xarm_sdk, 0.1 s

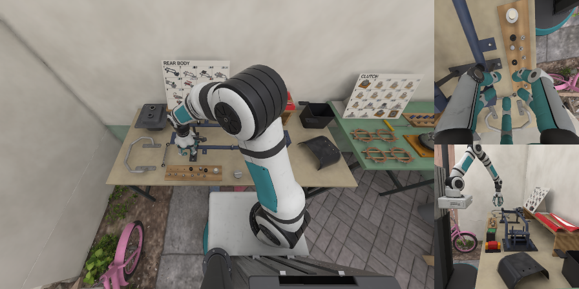R 426 345 218, 1 0 -100, -41 91 -1, 44, tips 0 -30 147, 28 -10 147, 18 24 146, -18 25 146, -28 -9 146. Base. Head 0 57. Camera 11 189 906, 54 0 -84, 0 -100 0
arm.set_servo_cartesian([426.4, 345.2, 217.8, -179.6, 0.2, -155.5])
arm.set_gripper_position(236)
arm.move_thumb(0.0, -29.8, 146.6)
arm.move_index(28.4, -9.6, 146.6)
arm.move_middle(17.6, 24.0, 146.4)
arm.move_ring(-17.9, 24.6, 146.4)
arm.move_little(-28.3, -9.4, 146.4)
base.move(0.0, 0.0, 0.0)
head.move(0.1, 57.0)

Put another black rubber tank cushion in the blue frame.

arm.set_servo_cartesian([405.8, 355.2, 180.9, -179.7, 0.1, -155.8])
arm.set_gripper_position(239)
arm.move_thumb(0.0, -30.6, 146.7)
arm.move_index(28.6, -9.3, 147.0)
arm.move_middle(17.4, 23.9, 146.5)
arm.move_ring(-18.0, 24.7, 146.3)
arm.move_little(-28.4, -8.9, 146.8)
base.move(-0.1, 0.1, 0.0)
